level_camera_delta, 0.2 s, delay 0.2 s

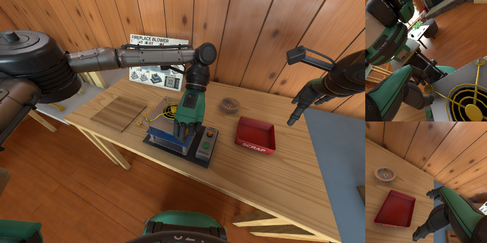R 348 268 278, 0 100 0, 63 0 78, 96, tips 15 -12 123, 21 106 124, 4 106 125, -13 107 122, -28 104 102. L 3 322 243, 2 100 0, 34 -1 94, 33, tips 14 -23 125, 24 -71 125, 6 -71 125, -10 -40 66, -21 -39 60. Base. Head 4 41. Camera 488, -1 75 66, 100 1 0

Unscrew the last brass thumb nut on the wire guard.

R500500500 L499500500501500501489t501494500i500504500m500504500r500500500l500500500 B500500500
